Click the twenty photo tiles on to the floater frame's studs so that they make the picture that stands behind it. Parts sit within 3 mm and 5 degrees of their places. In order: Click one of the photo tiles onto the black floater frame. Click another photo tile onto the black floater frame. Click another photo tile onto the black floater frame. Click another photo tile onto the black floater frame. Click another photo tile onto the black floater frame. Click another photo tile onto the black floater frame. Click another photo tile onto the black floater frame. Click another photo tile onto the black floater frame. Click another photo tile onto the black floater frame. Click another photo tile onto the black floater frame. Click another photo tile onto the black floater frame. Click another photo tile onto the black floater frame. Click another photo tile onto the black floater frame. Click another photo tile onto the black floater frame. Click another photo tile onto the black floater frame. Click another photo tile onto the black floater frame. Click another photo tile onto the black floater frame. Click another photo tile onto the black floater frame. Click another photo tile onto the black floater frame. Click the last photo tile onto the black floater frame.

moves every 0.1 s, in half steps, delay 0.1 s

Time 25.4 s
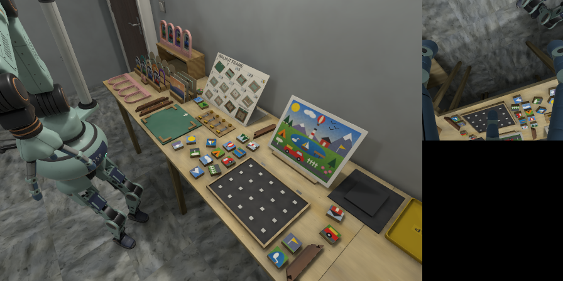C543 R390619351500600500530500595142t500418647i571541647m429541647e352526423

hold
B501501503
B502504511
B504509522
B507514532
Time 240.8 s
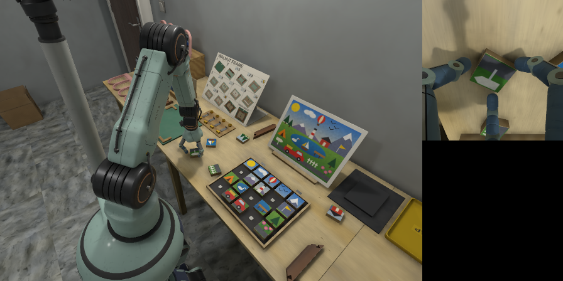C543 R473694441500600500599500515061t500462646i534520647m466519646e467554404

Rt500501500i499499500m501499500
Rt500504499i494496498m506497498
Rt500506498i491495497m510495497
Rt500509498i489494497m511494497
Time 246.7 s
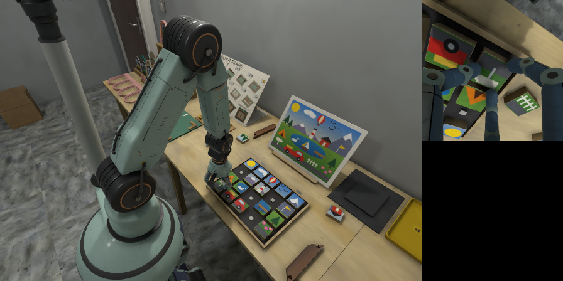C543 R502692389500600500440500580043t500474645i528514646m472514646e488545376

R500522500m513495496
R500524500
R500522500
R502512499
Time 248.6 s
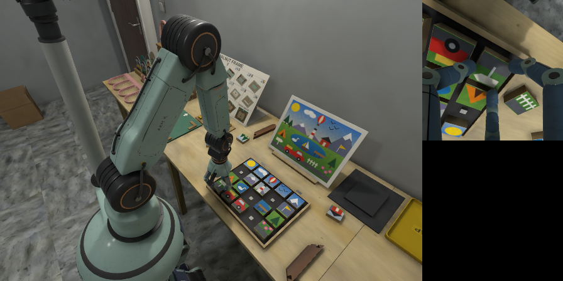C543 R502691389500600500440500580054t500464646i530517646m470517646e488544376

Rt500498500
hold
R500498500
R500494500
R500486500
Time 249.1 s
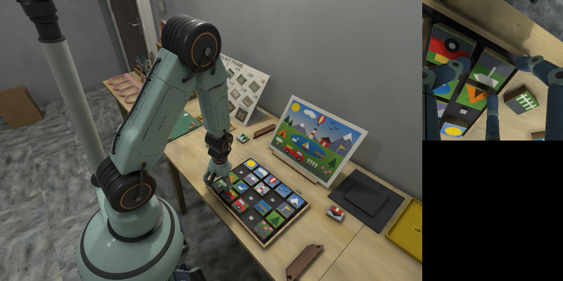C543 R502691389500600500440500580066t500459647i536521647m465520646e488544376

R500476500
R498474508500490500500
R494478519500472500500
R492484532500454500500
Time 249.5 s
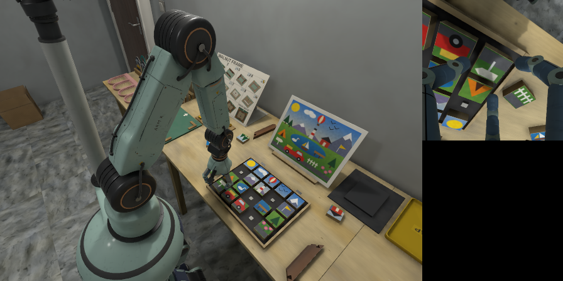C543 R502687390500600500438500578066t500459647i536521647m465520646e484541373

R490488541500442500500
R489492544500436500500
R489496544500436500500
R489500544500434500500
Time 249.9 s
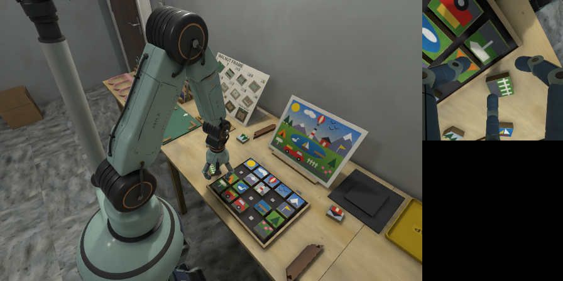C543 R500684398500600500412500547066t500459647i536521647m465520646e481540376

R489504544500434500500
R490508541500438500500
R490510537500446500500
R491512530501456502500
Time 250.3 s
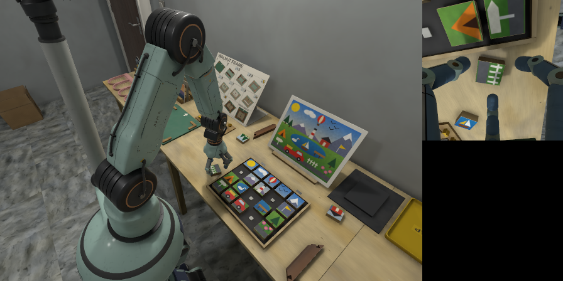C543 R498685407500600500400500500066t500459647i536521647m465520646e479542381

R493510522501468502500
R499506514502480499500
R499504507502490499500
R498502501500496500500
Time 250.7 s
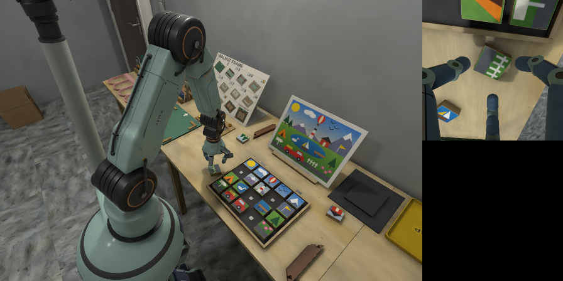C543 R497686413500600500403500474066t500459647i536521647m465520646e479544384

hold
R500500500
hold
hold
R502516499
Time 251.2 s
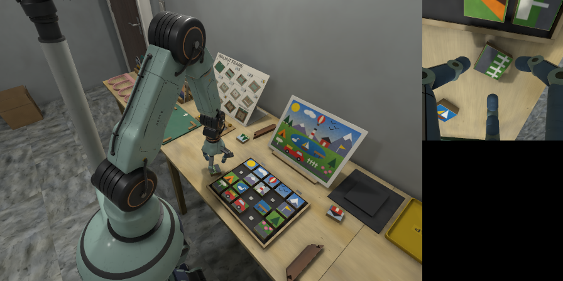C543 R497687413500600500404500472066t500459647i536521647m465520646e479544385

R501530497
R501532497
R500526500
R500520500
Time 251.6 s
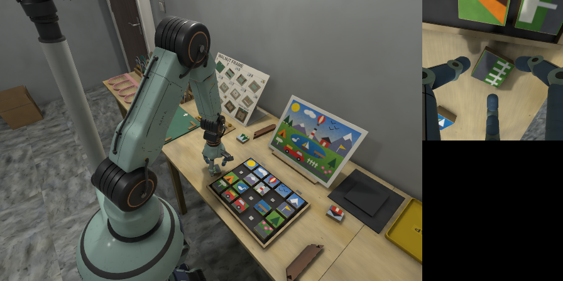C543 R497692412500600500404500472066t500459647i536521647m465520646e482547387

R500512500
hold
hold
Rt500506500i495497500m505497500
Rt500512500i489494500m510494500
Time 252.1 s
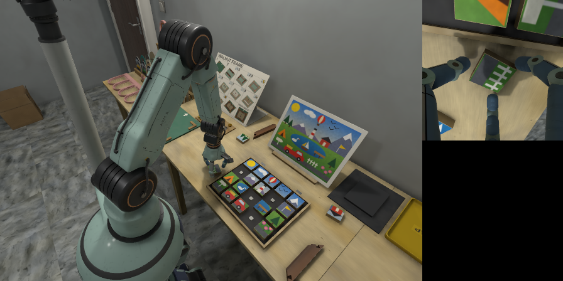C543 R497694412500600500404500472066t500459647i536521647m465520646e483549389

Rt500513500m510494500
Rt500501500i496498500m503498500
Rt500501499i497498499m503498499
Rt500507498i491495497m509495497
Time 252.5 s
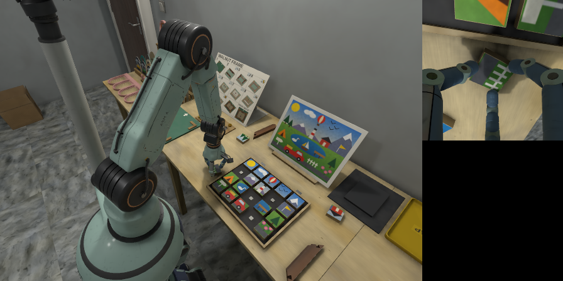C543 R497694412500600500404500472047t500470647i528516647m472516647e483549389

Rt500510498i490494497m510495497
Rt500508498i489494497m511495497
Rt500505498i488495496m513495496
Ri487494496m513494496
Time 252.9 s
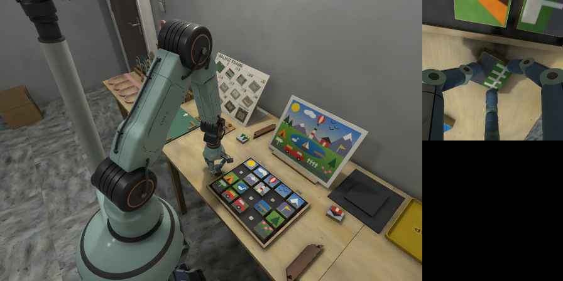C543 R497694412500600500404500472043t500474645i528514647m472514646e483549389

R501500502
R501498502
R500496500t500506498
R499490498
R500482500
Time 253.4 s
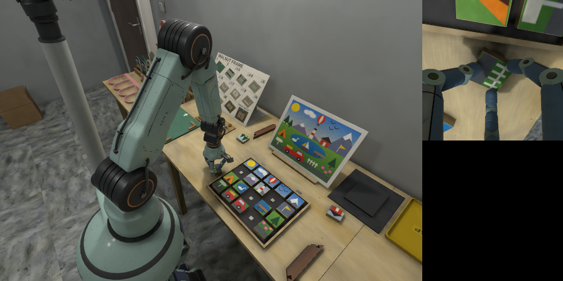C543 R497694413500600500404500472043t500474646i528514647m472514647e483549389

R500474500
R500468500
R500470500
R500480500
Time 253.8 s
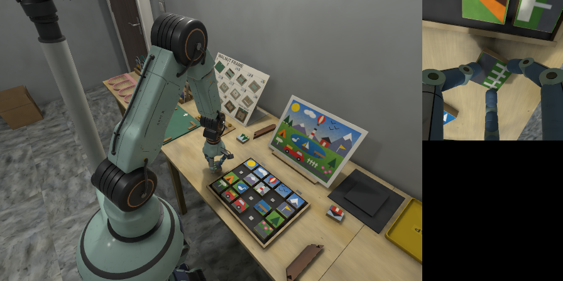C543 R497688413500600500404500472043t500474646i528514647m472514647e480545386

R500490500
R500494500
hold
hold
